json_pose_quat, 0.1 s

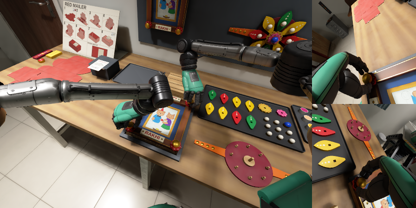R 476 -328 61, 1 -1 -100, -100 3 -1, 27, tips 15 26 124, 23 68 125, 7 68 125, -10 40 66, -22 40 59. L 435 -47 61, 0 0 -100, -53 -85 0, 27, tips 15 -25 124, 24 -67 126, 7 -68 125, -10 -40 66, -21 -39 59. Base. Head -19 39. Camera 145 -28 473, 63 -26 -73, -33 -94 5
{"right": {"position": [0.476, -0.328, 0.061], "rotation": [0.001, 0.698, -0.717, 0.006], "gripper": 0.027, "thumb": [0.015, 0.026, 0.124], "index": [0.023, 0.068, 0.125], "middle": [0.007, 0.068, 0.125], "ring": [-0.010, 0.040, 0.066], "little": [-0.022, 0.040, 0.059]}, "left": {"position": [0.435, -0.047, 0.061], "rotation": [0.000, -0.962, 0.273, 0.001], "gripper": 0.027, "thumb": [0.015, -0.025, 0.124], "index": [0.024, -0.067, 0.126], "middle": [0.007, -0.068, 0.125], "ring": [-0.010, -0.040, 0.066], "little": [-0.021, -0.039, 0.059]}, "base": [0.000, 0.000, 0.000], "head": [-0.335, 0.681]}

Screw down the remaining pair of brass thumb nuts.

{"right": {"position": [0.477, -0.328, 0.061], "rotation": [0.001, 0.688, -0.726, 0.006], "gripper": 0.020, "thumb": [0.015, 0.030, 0.124], "index": [0.023, 0.064, 0.125], "middle": [0.007, 0.063, 0.125], "ring": [-0.010, 0.041, 0.066], "little": [-0.021, 0.040, 0.058]}, "left": {"position": [0.435, -0.047, 0.060], "rotation": [0.000, -0.958, 0.286, 0.001], "gripper": 0.019, "thumb": [0.015, -0.029, 0.124], "index": [0.024, -0.061, 0.126], "middle": [0.007, -0.063, 0.125], "ring": [-0.010, -0.040, 0.065]}}
